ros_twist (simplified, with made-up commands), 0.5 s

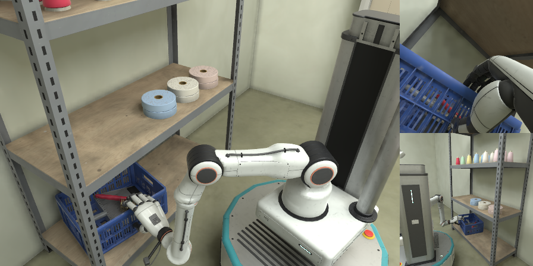R 471 -522 240, 6 -84 -55, 2 -55 84, 81, tips 22 15 176, 30 117 178, 6 117 178, -18 118 173, -39 121 155. Camera 852 365 1294, -54 -63 -56, -77 64 2

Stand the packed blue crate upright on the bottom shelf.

twist: {linear: {x: 0.003, y: 0.013, z: 0.044}, angular: {x: -0.02, y: -0.01, z: 0.02}}
gripper: {position: 0.081}
thumb: {thumb_x: 0.000, thumb_y: 0.000, thumb_z: 0.000}
index: {index_x: 0.000, index_y: 0.000, index_z: 0.000}
middle: {middle_x: 0.000, middle_y: 0.000, middle_z: 0.000}
ring: {ring_x: 0.000, ring_y: 0.000, ring_z: 0.000}
little: {little_x: 0.002, little_y: -0.001, little_z: 0.000}
